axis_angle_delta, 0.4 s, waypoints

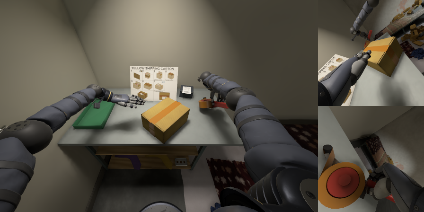R 558 -609 901, -35 4 -94, -13 -99 0, 16, tips 12 29 124, 21 60 125, 5 61 125, -12 61 121, -28 59 109. L 649 -9 931, -3 -27 -96, 10 96 -28, 30, tips 56 -104 74, 27 -144 97, 4 -153 102, -17 -145 98, -40 -123 85. Base. Head -19 41. Camera 129 -27 1397, 71 -24 -66, -32 -95 0

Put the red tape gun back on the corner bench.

right position: 2.1 -4.4 -4.1; rotation: -0.10 -1.00 0.01 13.8; gripper: 0.1; thumb: -0.1 3.5 -1.5; index: -0.1 -1.5 -0.6; middle: -0.1 -0.6 -0.2; ring: 0.0 -0.5 -0.2; little: 0.2 -0.2 -0.1
left position: 0.0 0.0 0.0; rotation: 0.76 -0.65 0.02 0.1; gripper: 2.9; thumb: 0.0 0.0 0.0; index: 0.0 0.0 0.0; middle: 0.0 0.1 0.1; ring: 0.0 0.0 0.0; little: 0.0 0.0 0.0
base: 0.0 0.0 0.0
